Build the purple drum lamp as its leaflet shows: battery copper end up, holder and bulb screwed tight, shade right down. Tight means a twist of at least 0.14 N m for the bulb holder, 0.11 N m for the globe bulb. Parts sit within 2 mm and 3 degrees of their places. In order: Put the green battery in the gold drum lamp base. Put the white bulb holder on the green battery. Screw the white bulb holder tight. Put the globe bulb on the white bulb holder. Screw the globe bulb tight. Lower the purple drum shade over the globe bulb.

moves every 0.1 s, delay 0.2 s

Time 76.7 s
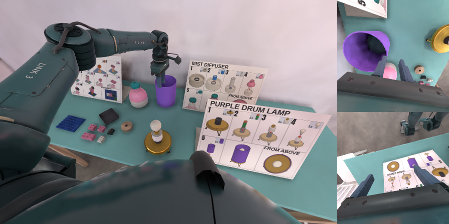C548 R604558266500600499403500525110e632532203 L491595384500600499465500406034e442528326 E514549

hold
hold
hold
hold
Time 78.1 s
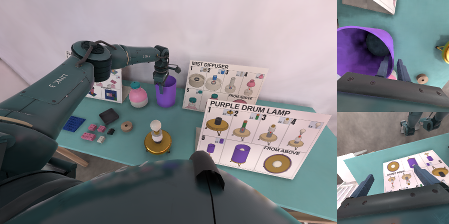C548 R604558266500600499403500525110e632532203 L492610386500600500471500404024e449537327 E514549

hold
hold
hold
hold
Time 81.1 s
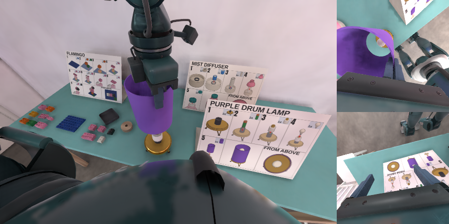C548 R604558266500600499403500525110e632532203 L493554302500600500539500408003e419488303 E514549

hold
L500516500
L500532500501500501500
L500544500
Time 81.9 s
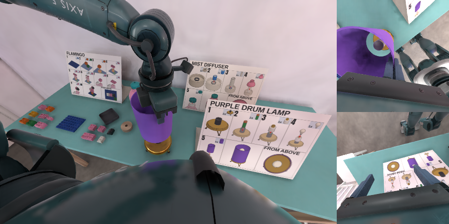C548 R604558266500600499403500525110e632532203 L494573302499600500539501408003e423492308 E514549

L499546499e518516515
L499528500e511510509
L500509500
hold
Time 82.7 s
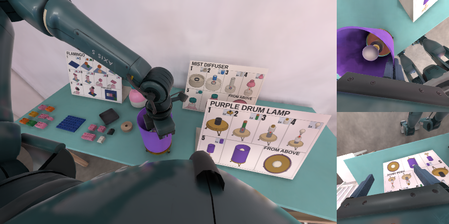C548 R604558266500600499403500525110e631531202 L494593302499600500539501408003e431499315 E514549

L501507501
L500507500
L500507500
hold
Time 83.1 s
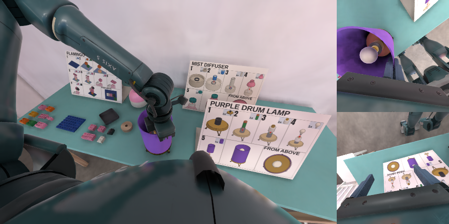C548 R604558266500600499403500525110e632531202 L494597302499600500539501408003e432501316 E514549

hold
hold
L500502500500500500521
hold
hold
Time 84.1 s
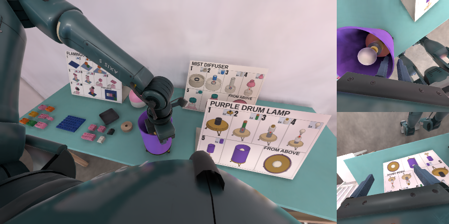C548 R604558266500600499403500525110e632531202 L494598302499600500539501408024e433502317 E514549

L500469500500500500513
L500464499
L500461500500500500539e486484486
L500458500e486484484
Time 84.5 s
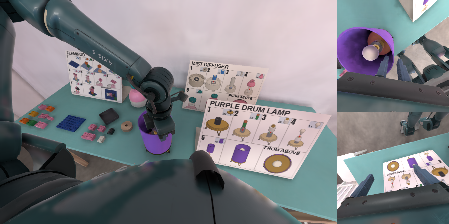C548 R604558266500600499403500525110e632531202 L494591302499600500539501408026e430499315 E514549

L500466500e489488487
L500483500
L500496500
hold
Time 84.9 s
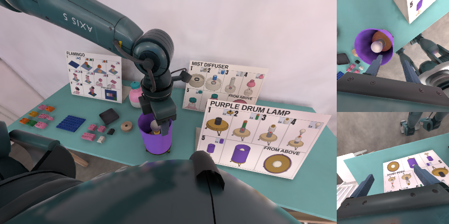C548 R604558266500600499403500525110e632532203 L494575302499600501539501408062e424493309 E514549

hold
hold
hold
hold
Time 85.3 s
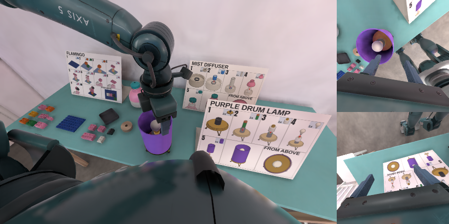C548 R604558266500600499403500525110e632532203 L494574302499600501539501408065e424492308 E514549

hold
hold
hold
hold
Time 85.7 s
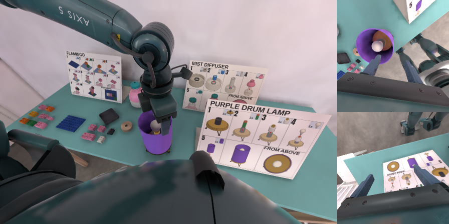C548 R604558266500600499403500525110e632532203 L494574302499600501539501408065e424492309 E514549

hold
hold
hold
hold
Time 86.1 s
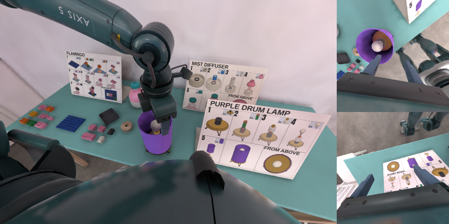C548 R604558266500600499403500525110e632532203 L494574302499600501539501408065e424492309 E514549

done
